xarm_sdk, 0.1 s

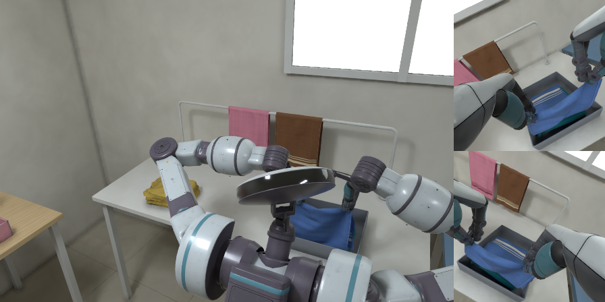R 560 -114 1058, 1 16 -99, 100 5 2, 0, tips 21 50 153, 30 64 155, 6 63 154. L 558 60 1040, 1 -16 -99, -100 4 -2, 0, tips 22 -46 154, 30 -64 155, 6 -63 155. Base. Camera -554 -242 1816, 78 43 -44, 46 -88 -4
right.set_servo_cartesian([559.5, -113.8, 1057.9, 178.7, -9.0, 93.2])
right.set_gripper_position(0)
right.move_thumb(21.0, 49.8, 153.4)
right.move_index(30.1, 63.8, 155.2)
right.move_middle(5.5, 62.5, 153.5)
left.set_servo_cartesian([558.4, 60.0, 1040.5, -179.1, -8.9, -92.5])
left.set_gripper_position(0)
left.move_thumb(22.1, -45.5, 154.2)
left.move_index(29.9, -64.3, 155.4)
left.move_middle(6.1, -62.6, 154.6)
base.move(0.0, 0.0, 0.0)

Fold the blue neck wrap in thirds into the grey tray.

right.set_servo_cartesian([557.7, -113.6, 1055.9, 178.8, -9.0, 93.1])
right.set_gripper_position(2)
right.move_thumb(22.6, 63.1, 148.6)
right.move_index(29.2, 52.6, 150.9)
right.move_middle(5.8, 60.2, 152.4)
left.set_servo_cartesian([555.9, 59.9, 1037.5, -179.7, -8.8, -92.4])
left.move_thumb(23.1, -63.2, 148.3)
left.move_index(29.0, -51.4, 150.4)
left.move_middle(6.7, -58.5, 152.3)
base.move(0.0, 0.1, 0.0)
